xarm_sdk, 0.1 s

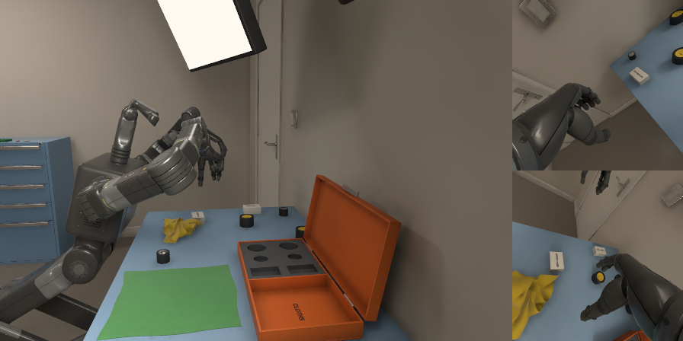R 413 -16 988, 0 0 -100, 50 87 0, 94, tips 15 -8 124, 24 101 125, 6 101 125, -10 40 66, -21 39 59. L 431 375 1013, 0 0 -100, -100 0 0, 57, tips 15 -11 124, 21 -82 126, 4 -83 125, -12 -84 122, -27 -85 109. Base. Camera 448 -1267 1267, 11 98 -19, 99 -11 0
right.set_servo_cartesian([413.5, -16.5, 987.6, -179.9, 0.1, 150.0])
right.set_gripper_position(832)
right.move_thumb(15.2, -7.9, 124.2)
right.move_index(23.9, 101.1, 125.2)
right.move_middle(6.0, 101.1, 125.3)
right.move_ring(-10.0, 39.9, 66.3)
right.move_little(-20.9, 38.6, 59.3)
left.set_servo_cartesian([430.6, 375.5, 1012.8, 179.9, -0.1, -90.0])
left.set_gripper_position(501)
left.move_thumb(15.2, -11.1, 124.3)
left.move_index(21.0, -82.5, 125.6)
left.move_middle(4.1, -82.9, 125.1)
left.move_ring(-12.4, -83.6, 121.6)
left.move_little(-27.0, -85.2, 109.2)
base.move(0.0, 0.0, 0.0)

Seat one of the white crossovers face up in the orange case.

right.set_servo_cartesian([404.7, 8.2, 966.6, -179.9, 0.1, 159.5])
right.move_thumb(15.2, -8.1, 124.2)
right.move_index(23.9, 101.2, 125.2)
right.move_ring(-10.1, 40.3, 66.6)
right.move_little(-20.4, 38.4, 58.7)
left.set_servo_cartesian([430.4, 375.4, 1012.7, 179.9, -0.1, -90.0])
left.set_gripper_position(506)
left.move_thumb(15.4, -11.1, 124.3)
left.move_index(21.0, -82.7, 125.6)
left.move_middle(4.1, -83.6, 125.3)
left.move_ring(-12.4, -83.1, 121.6)
left.move_little(-27.0, -85.2, 109.1)
base.move(0.0, 0.2, 0.0)
